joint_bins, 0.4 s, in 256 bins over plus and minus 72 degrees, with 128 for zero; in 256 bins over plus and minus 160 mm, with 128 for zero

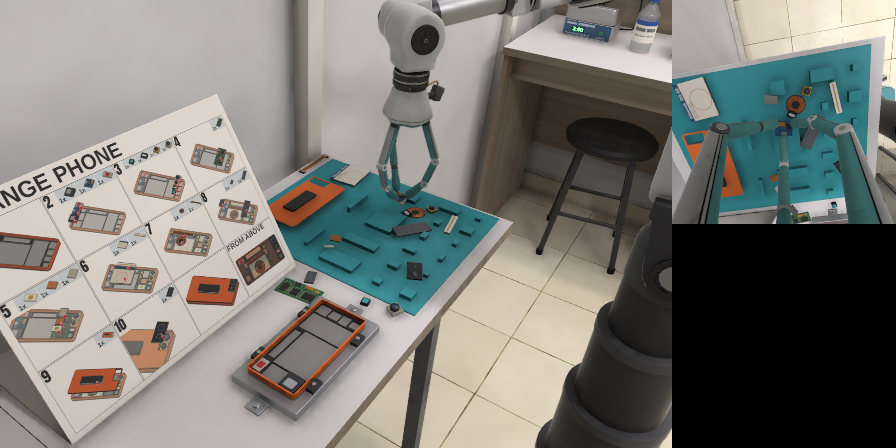R joints 65 52 -83 103 -109 81 93, 452 -192 55, 0 0 -100, -75 67 0, 20, tips 0 -16 199, 15 9 199, -14 8 199. Torso joints 437. Base. Camera 50 680 626, 43 -70 -56, -84 -54 3

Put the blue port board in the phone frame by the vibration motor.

130 106 126 126 124 134 144 8 128 128 128 128 128 128 128 128 128 128 128 128 128
